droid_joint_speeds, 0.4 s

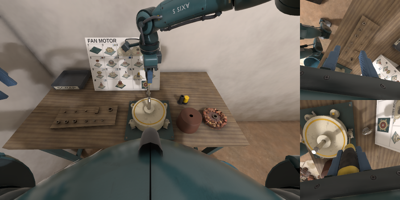R joints 123 2 -128 78 -46 67 139, 486 5 192, 0 1 -100, 99 12 0, 29. L joints 132 85 -101 119 -71 115 -33, 311 389 296, 0 0 -100, 94 34 0, 44. Torso joints 388. Base. Head 0 50. Camera 106 0 491, 64 0 -77, 0 -100 0

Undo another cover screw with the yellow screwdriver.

[-0.14, 0.07, 0.17, -0.03, -0.21, 0.10, -0.97, 1.00, 0.00, 0.00, 0.00, -0.01, 0.00, 0.00, 0.00, 0.60, 0.000, 0.000, 0.000, 0.000, 0.00, 0.00]
